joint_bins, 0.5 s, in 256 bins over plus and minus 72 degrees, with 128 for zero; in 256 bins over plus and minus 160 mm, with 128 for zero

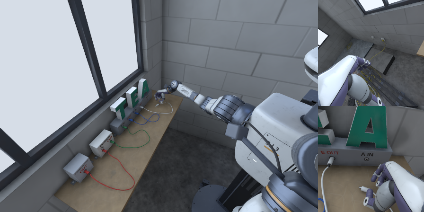R joints -44 31 91 60 74 -58 -5, -19 -825 839, 46 6 -89, 11 -99 -2, 10, tips 17 29 106, 17 65 108, 6 43 74, -10 41 66, -21 39 59. L joints 119 19 -80 108 86 -100 88, 457 -10 1241, 0 0 -100, -100 0 0, 96, tips 15 12 123, 21 -106 124, 4 -106 125, -13 -107 122, -28 -104 102. Torso joints 714. Base. Camera 568 -50 1593, -47 -61 -64, -79 61 0

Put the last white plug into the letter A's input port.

128 127 128 130 127 128 130 26 128 128 128 128 128 128 128 128 128 128 128 128 128 128 128 127 129 128 128 128 129 127 255 128 128 128 128 128 128 128 128 128 128 128 128 128 128 128 128 128 128 128
